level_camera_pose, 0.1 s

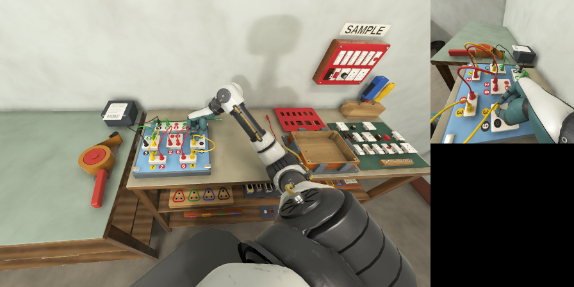R -59 494 443, -15 90 -41, -94 1 35, 0, tips 15 36 124, 16 59 125, 7 43 71, -10 40 63, -21 38 57. Base. Head -38 46. Camera 578, 4 77 64, 100 -5 0
R485624361485590459406501535000t500500500i500500500m500500500r500500500l500500500 B500500500 E500500

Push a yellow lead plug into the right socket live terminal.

R485623361485590459406501535006t500496500i499503500m499501503r500500502l500500502
